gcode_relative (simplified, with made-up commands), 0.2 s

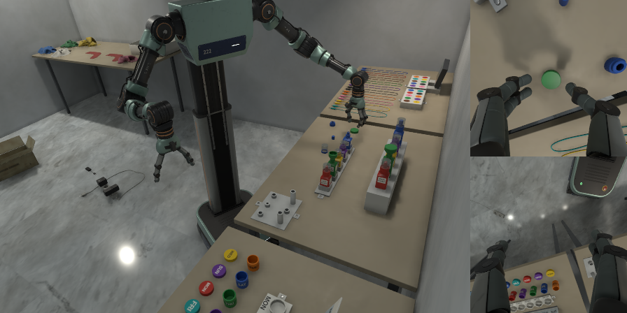R 410 -385 223, 0 0 -100, -21 98 0, 126, tips 0 -75 146, 12 74 147, -12 74 147. L 339 619 63, 3 -1 -100, -100 -1 -3, 53, tips 0 36 146, 12 -34 147, -12 -35 147. Base. Camera 1404 -583 897, -76 35 -55, 47 88 -9

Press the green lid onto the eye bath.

T2 G91 G1 X-4.5 Y6.4 Z-14.4 A0.1 B0.3 C-0.2 S53.3
